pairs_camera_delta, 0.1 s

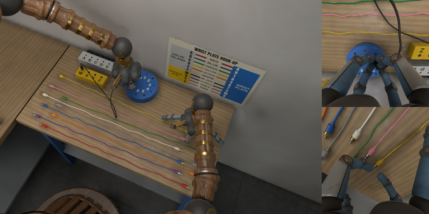R 147 116 1308, -4 46 89, 42 -80 43, 22, tips 0 -21 163, 146 0 158, 0 20 163, -144 0 159. L -152 -112 1332, 0 42 91, -93 34 -16, 8, tips 0 15 178, 13 0 180, 0 -12 179, -13 0 179. Base. Camera 1243, 5 -45 -89

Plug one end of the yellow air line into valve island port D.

R: position x=+8 y=+13 z=+19 rotation rx=+0.0 ry=+0.0 rz=+0.1 grip=+1 thumb thumb_x=+0 thumb_y=+0 thumb_z=+0 index index_x=+0 index_y=+0 index_z=+0 middle middle_x=+0 middle_y=+0 middle_z=+0 ring ring_x=-2 ring_y=+0 ring_z=-2 | L: position x=+1 y=+4 z=+10 rotation rx=-0.7 ry=+0.6 rz=-0.4 grip=-8 thumb thumb_x=+0 thumb_y=-14 thumb_z=-8 index index_x=-26 index_y=+1 index_z=-16 middle middle_x=+0 middle_y=+22 middle_z=-14 ring ring_x=+24 ring_y=+0 ring_z=-15 | base forward=+0 left=+0 turn_left=+0.0
